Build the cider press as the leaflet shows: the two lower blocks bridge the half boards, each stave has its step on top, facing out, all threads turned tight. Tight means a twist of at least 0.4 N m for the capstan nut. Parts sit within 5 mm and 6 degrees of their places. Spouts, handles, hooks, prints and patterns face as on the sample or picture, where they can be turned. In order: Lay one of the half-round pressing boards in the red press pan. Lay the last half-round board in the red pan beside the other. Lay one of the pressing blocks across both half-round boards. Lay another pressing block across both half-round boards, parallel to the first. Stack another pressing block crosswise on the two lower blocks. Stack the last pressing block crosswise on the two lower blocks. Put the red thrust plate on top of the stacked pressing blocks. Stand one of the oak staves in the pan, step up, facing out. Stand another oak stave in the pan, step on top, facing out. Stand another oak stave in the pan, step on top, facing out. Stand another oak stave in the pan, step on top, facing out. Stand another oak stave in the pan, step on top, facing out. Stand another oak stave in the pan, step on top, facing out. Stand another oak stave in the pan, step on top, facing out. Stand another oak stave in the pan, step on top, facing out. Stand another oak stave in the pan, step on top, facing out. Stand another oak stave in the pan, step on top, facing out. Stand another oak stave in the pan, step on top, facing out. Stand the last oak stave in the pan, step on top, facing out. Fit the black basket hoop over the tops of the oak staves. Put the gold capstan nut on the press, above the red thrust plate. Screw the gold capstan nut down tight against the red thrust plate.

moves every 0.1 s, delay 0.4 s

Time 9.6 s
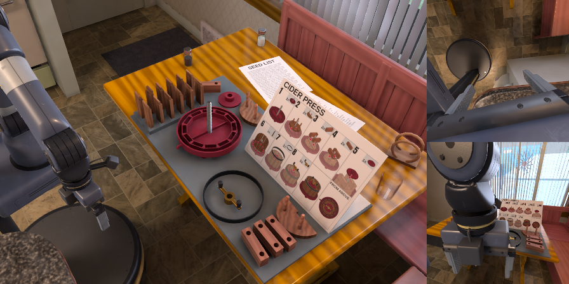C547 R420712390499600500571501430110e373611445

hold
B503497496
B512491487
B523482474
B533474463
B541467455
R501500500 B545463449
B545462448
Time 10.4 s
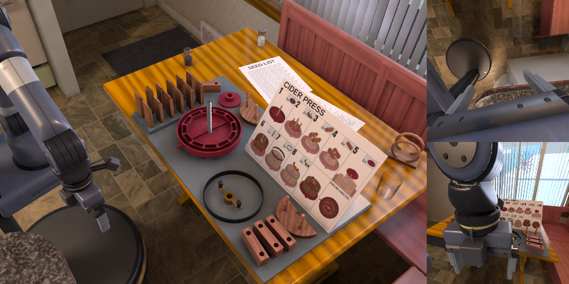C547 R422711388500600500569501428110e376611445

B542465451
B537469457
B530476466
B520485478
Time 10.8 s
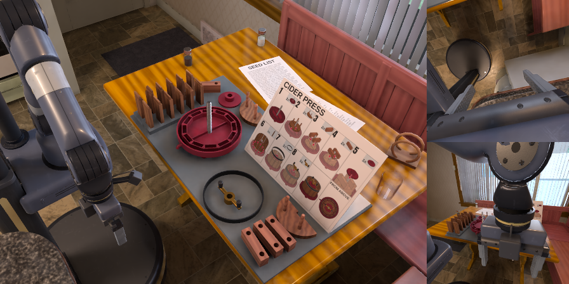C547 R436712380499600500559501419110e395611443

B509493490
hold
hold
hold
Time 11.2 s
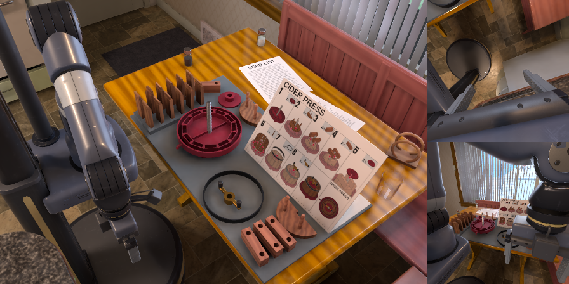C547 R446712371499600501549501413110e414611438

hold
R506497503500500500491
R513493506499500499500
R526492512
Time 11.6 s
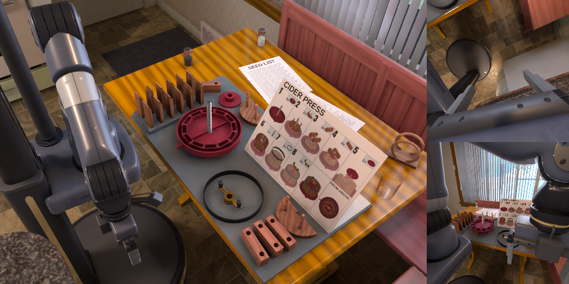C547 R445712370499600501548501412110e417611437

R538493518
R545493521
R548494522
R548496523
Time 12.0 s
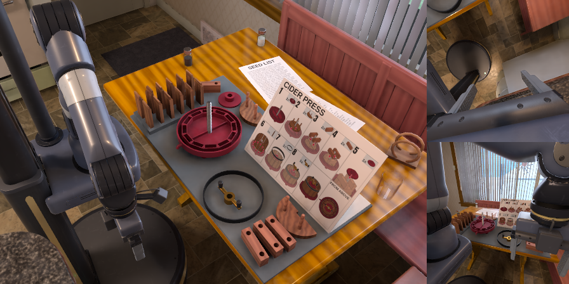C547 R450710372500600500548500412101e417611438

R549497523
R549497523
R549498523
R547498523
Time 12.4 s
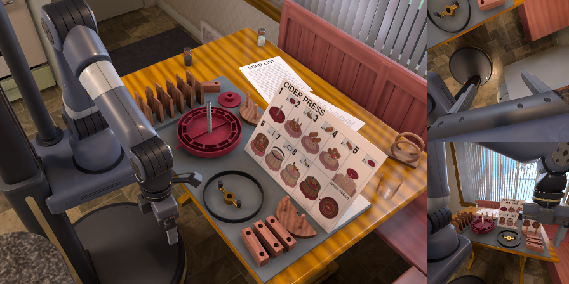C547 R469707381500600499548499412101e422611441

R548498523
R548498522
R547499522501499499500
R548499523
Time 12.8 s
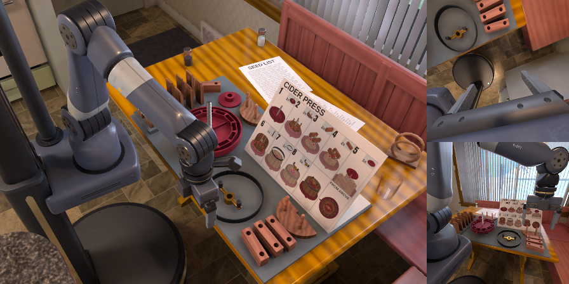C547 R490706390500600499548500412101e431613441

R547499522
R548500523500499500500
R548500523
R547500523
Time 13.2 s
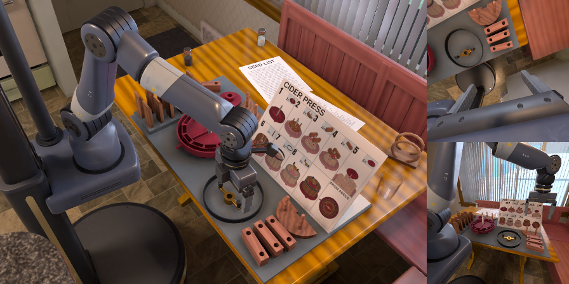C547 R511706400500600500548500412101e442617440

R547501522
R547502523
R545503522
R541505520500499499500
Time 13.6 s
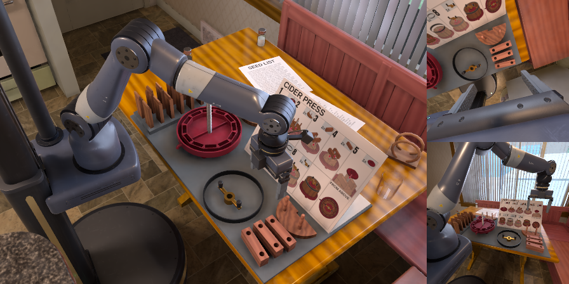C547 R533705409499600500549500413101e456625441

R534506516
R521506510
R510506505
R503503502
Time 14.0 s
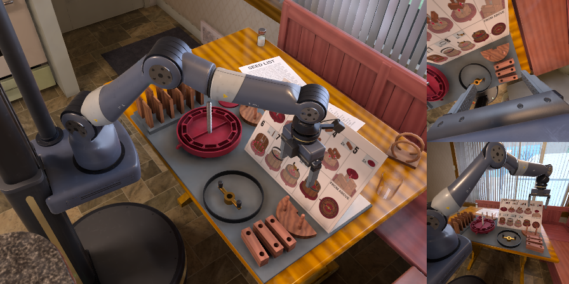C547 R553707419499600500549500413101e471637443

hold
hold
hold
hold
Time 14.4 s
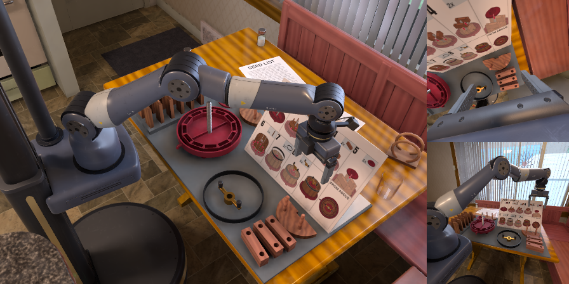C547 R562710423500600499550500413101e480648444

hold
R498498499
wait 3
R496500499501500500500
R493503498
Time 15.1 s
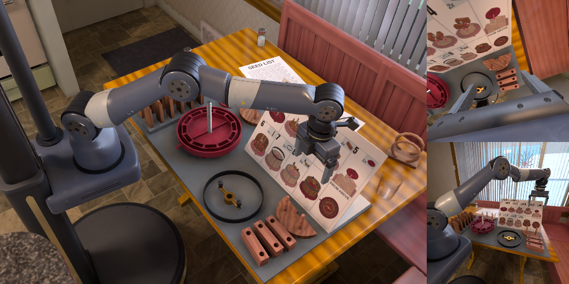C547 R562710422500600500550500413101e480648444

R491517497
R491532497
R492544497500501501500
R495551498
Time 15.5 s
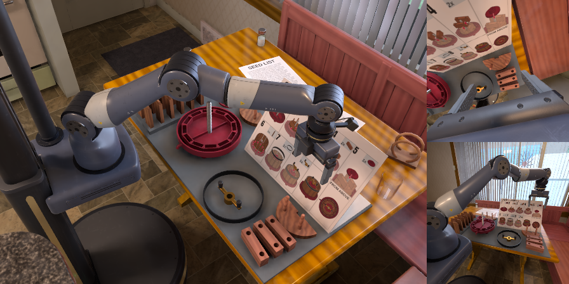C547 R561710422500600500550500413101e480648444

R497550500500500500500
R498543500
R499529500
R499517500
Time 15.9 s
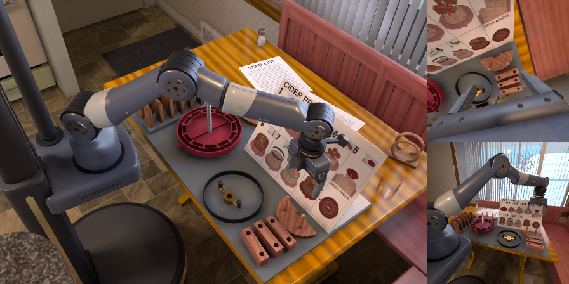C547 R558725421499600501549501413101e479647443

R499507500
hold
hold
hold
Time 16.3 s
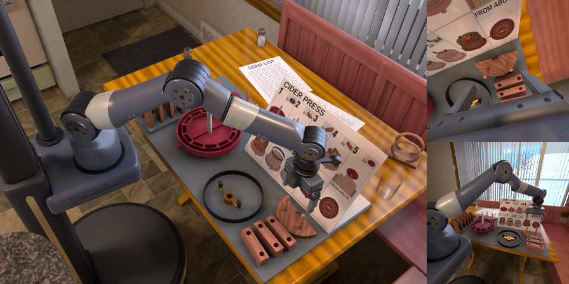C547 R557742421499600501549501413101e482652442

R500510501
R500522501
R500528501
R499526501
R499521501
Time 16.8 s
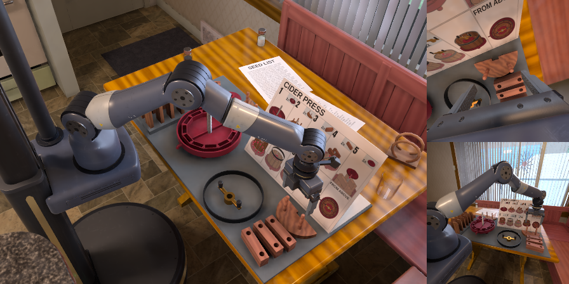C547 R557744421500600501549501413101e482653442

R499512500
R499504500
R499500500
hold
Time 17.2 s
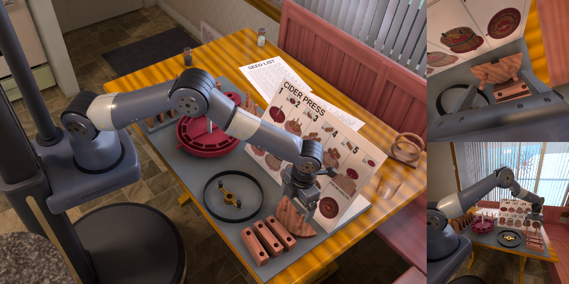C547 R558755421499600501549501413101e485658441

hold
R499499500500500500477
hold
hold
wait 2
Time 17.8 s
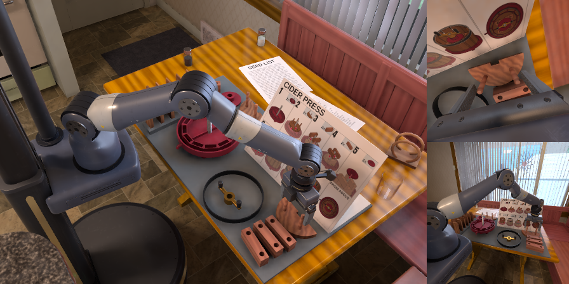C547 R558758421499600501549501413101e486660441

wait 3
R499492500
R499484501
R496472505499498499500
R491465511499494499500
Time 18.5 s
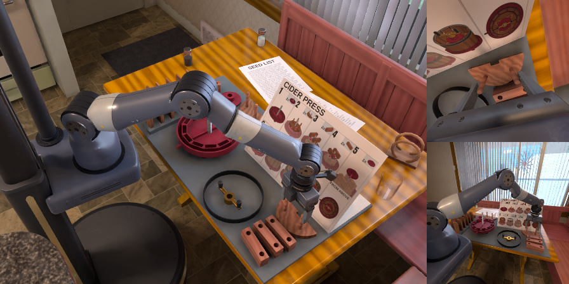C547 R558758421499600501549501413087e486660441

R483465521500487500500
R475472531500481500500
R470481537500477500500
R468489540500475501500
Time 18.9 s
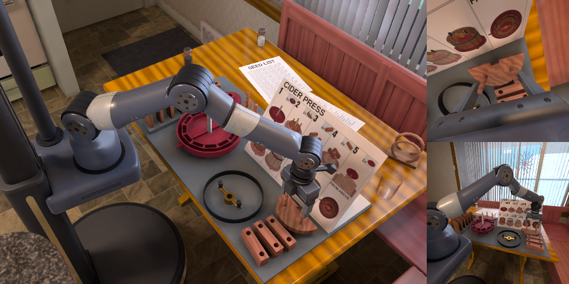C547 R557750422500600500551500414087e484656442

R468495542500474501500
R467498543500474500500
R467498543500474500500
R468498542501475500500
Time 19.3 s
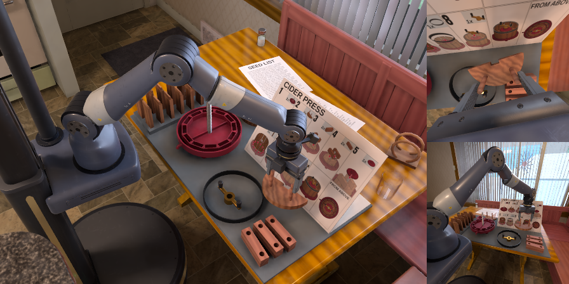C547 R546740436500600500574500433087e475640449

R468499543501475501500
R468499543500475501500
R468499544500474500500
R469499543500474500500
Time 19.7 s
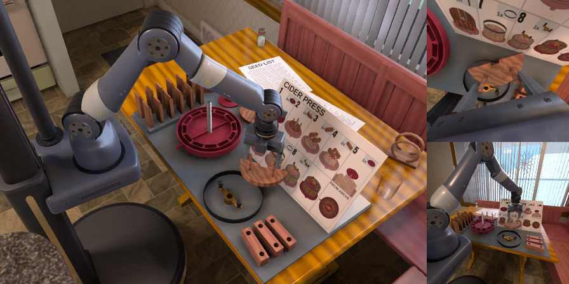C547 R532739455500600500595500467087e466630458

R470500543500475500500
R469501544501475500500
R469502543501475500500
R471502542500476500500
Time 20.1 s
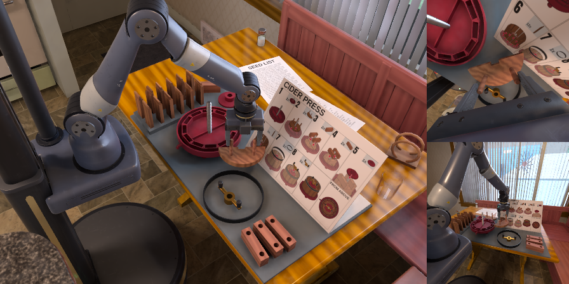C547 R519739474500600500600500505087e458623467

R475503538500482501500
R479504531500489501500
R486505520501495500500
R492505510501498500500
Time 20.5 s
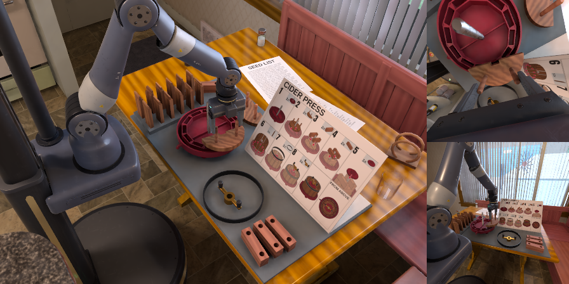C547 R506740493500600500591500542087e451620476

R497503503
hold
hold
hold
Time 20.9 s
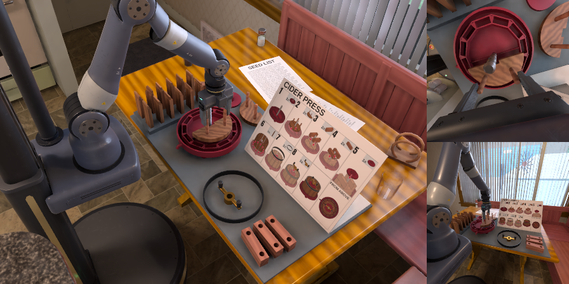C547 R498742505500600500583500556087e448619482

hold
hold
R501499499
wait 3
R499500500
R499502501
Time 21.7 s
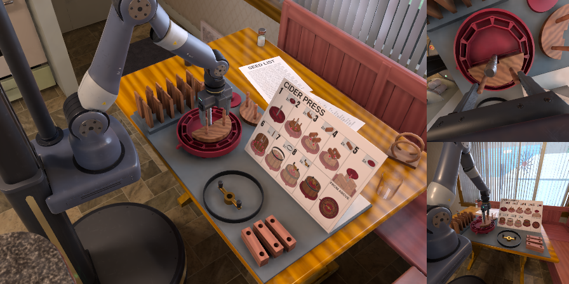C547 R498743505499600500583500556087e449620483

R499504502
R499505501
R499505500
R499505499
R499504499
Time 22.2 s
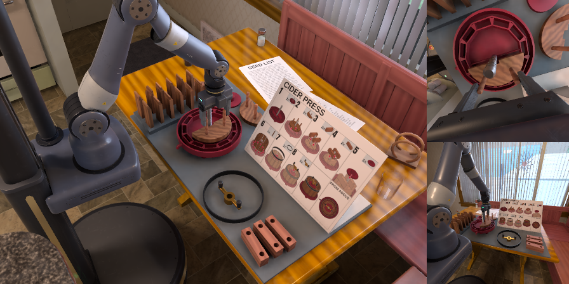C547 R498744505499600500583500556087e449620483

R500504499
R500505499
R499505500
R499504500
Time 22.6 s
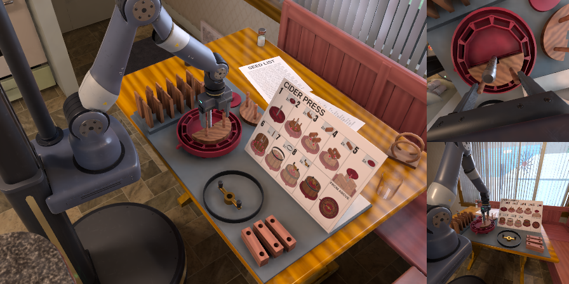C547 R498746506499600500583500556087e451621484

R499504500
R499504499
R499503499
hold
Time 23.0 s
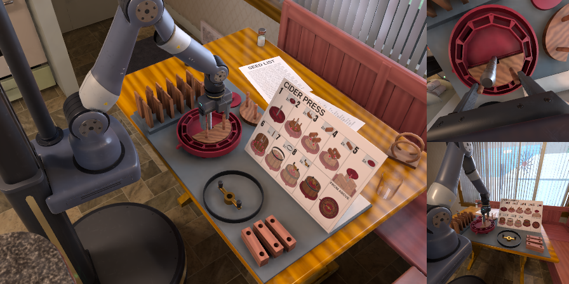C547 R498749506499600500583501556087e452622485

hold
R500500500500500499514
hold
hold
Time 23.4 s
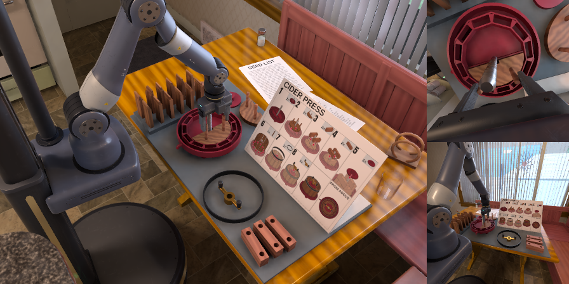C547 R498751506499600500583501556087e454623485

hold
hold
hold
R500492499500502501500
R500484501500504501500
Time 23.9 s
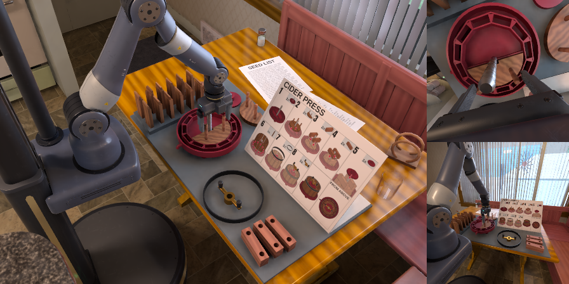C547 R498751506500600500583500556101e454623485

R499478507500511500500
R500476515500520500500
R502480526500528500500
R504488536500534500500
R509495541500537500500
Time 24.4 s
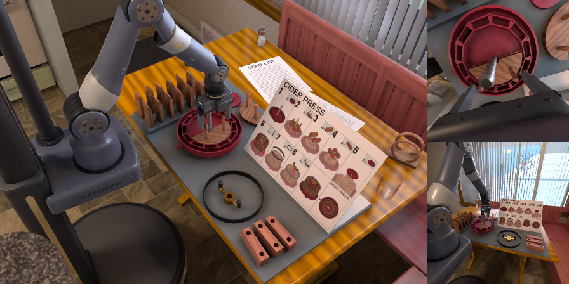C547 R498748506499600500585501553101e452622485

R514498541500538500500
R520500538500538500500
R526501534501538500500
R532504528501537500500
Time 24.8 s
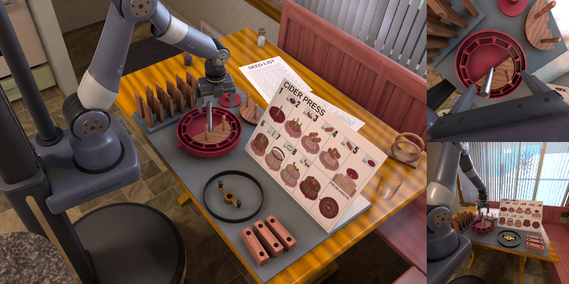C547 R500739519500600499600500509101e449622490

R536505523501538500500
R539508517501538500500
R539510511500536500500
R536512506500530499500
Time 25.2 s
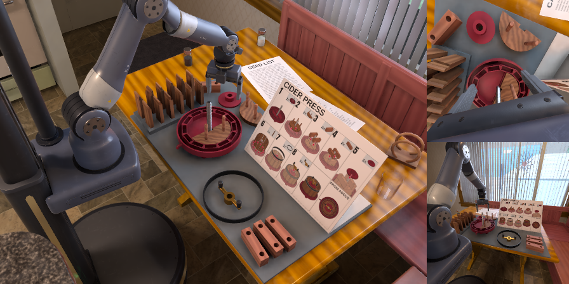C547 R508739534499600499592500460101e454628497

R529513503500523499500
R517512501501513499500
R509511500501505500500
R503506499500501500500
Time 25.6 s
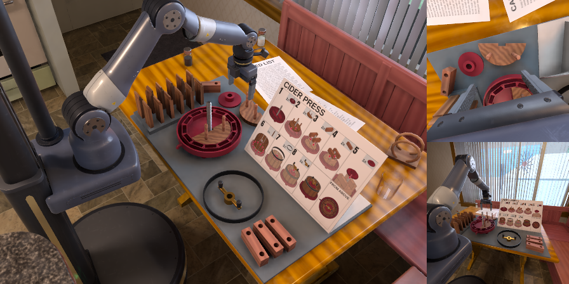C547 R525743542499600499556500417101e465641502

R500502499
hold
hold
R500505499
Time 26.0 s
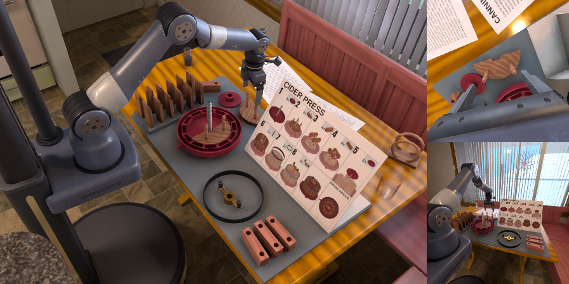C547 R533749543499600500536500407101e471649504

R501512498
R500516498
R500515499
R499511499
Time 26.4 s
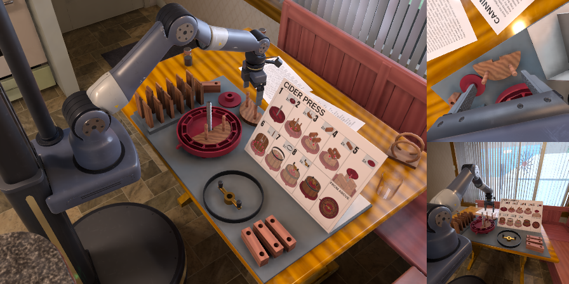C547 R534749543499600499536500407101e471650504

R499507499
hold
hold
hold
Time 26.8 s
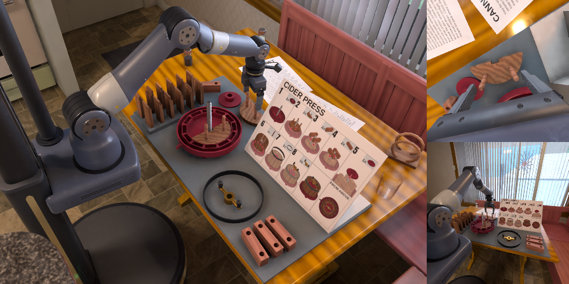C547 R534755543499600499536500407101e473653505

R500499499500500500477
hold
hold
hold
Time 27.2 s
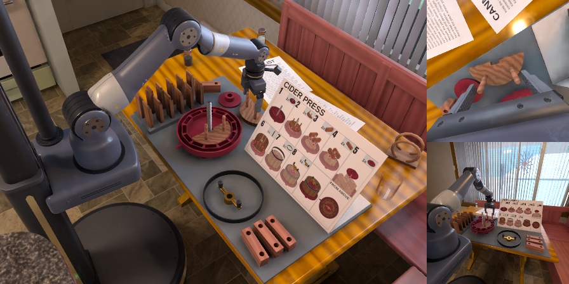C547 R534757543499600499536500407101e473654505

hold
hold
hold
hold
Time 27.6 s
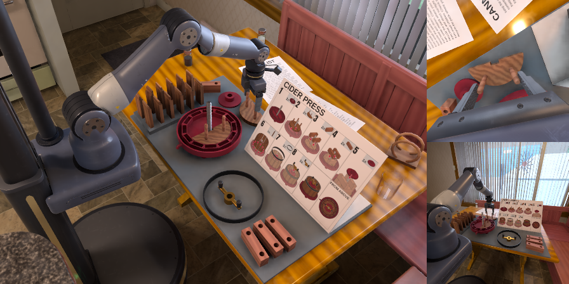C547 R534757543499600499536500407087e474654505

R500492500
R499484500501502499500
R496475502501507499500
R490470503500513500500
R478469507500521500500
R467472510500527500500
R458478510500530500500
R454486506500531500500
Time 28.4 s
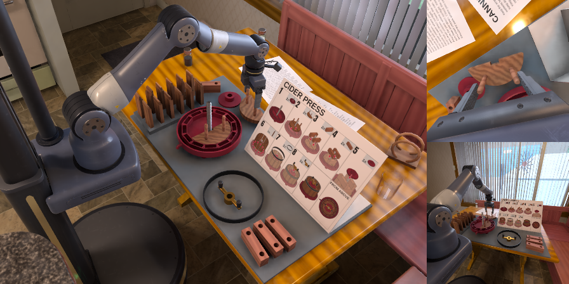C547 R533752543500600500532500405087e472650505

R452493497500532500500
R451497487500534501500
R455499475500534501500
R461499467500533500500
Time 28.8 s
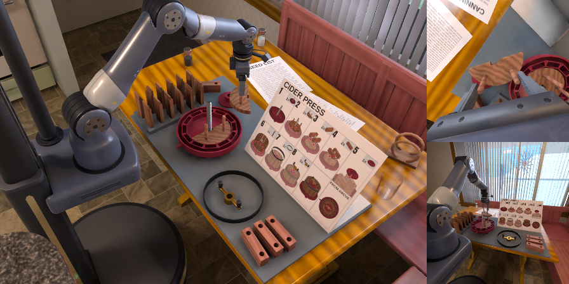C547 R520740547500600500495500400087e462639504

R469499463500530500500
R477501462500527501500
R484503466500518501500
R489505471499510500500
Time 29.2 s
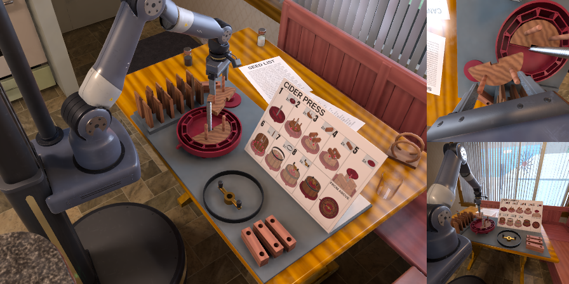C547 R500739542500600499447500415087e450627501

R494507481499505500500
R497507491
hold
R500500499
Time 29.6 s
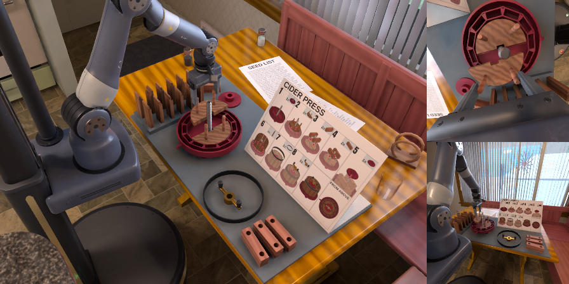C547 R489740527500600500419500441087e443620492

hold
hold
R500500499
R501502497
